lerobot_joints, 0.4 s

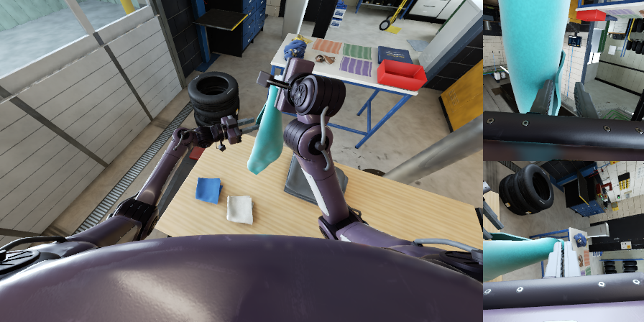R joints 23 10 -29 130 36 -82 92, 565 -105 1364, 90 16 -41, 43 -19 88, 2. L joints 26 12 -22 71 -52 13 14, 606 -49 1152, 37 -93 -3, 93 37 0, 31. Torso joints 942. Base. Head 0 58. Camera 125 0 1638, 53 0 -85, 0 -100 0
{"right_j1.pos": 22.5, "right_j2.pos": 9.7, "right_j3.pos": -28.7, "right_j4.pos": 130.2, "right_j5.pos": 35.8, "right_j6.pos": -81.8, "right_j7.pos": 92.2, "right_grip.pos": 2, "left_j1.pos": 26.4, "left_j2.pos": 12.3, "left_j3.pos": -21.7, "left_j4.pos": 71.1, "left_j5.pos": -51.6, "left_j6.pos": 12.8, "left_j7.pos": 13.7, "left_grip.pos": 28, "t1.pos": 942.2, "forward.pos": 0.0, "left.pos": 0.0, "turn_left.pos": 0.0, "pan.pos": 0.1, "tilt.pos": 57.9}

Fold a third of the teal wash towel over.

{"right_j1.pos": 22.5, "right_j2.pos": 9.7, "right_j3.pos": -28.7, "right_j4.pos": 130.2, "right_j5.pos": 35.8, "right_j6.pos": -81.8, "right_j7.pos": 92.3, "right_grip.pos": 0, "left_j1.pos": 27.0, "left_j2.pos": 11.3, "left_j3.pos": -22.3, "left_j4.pos": 70.2, "left_j5.pos": -50.8, "left_j6.pos": 12.2, "left_j7.pos": 13.5, "left_grip.pos": 28, "t1.pos": 942.2, "forward.pos": -0.1, "left.pos": 0.0, "turn_left.pos": 0.0, "pan.pos": 0.1, "tilt.pos": 57.9}
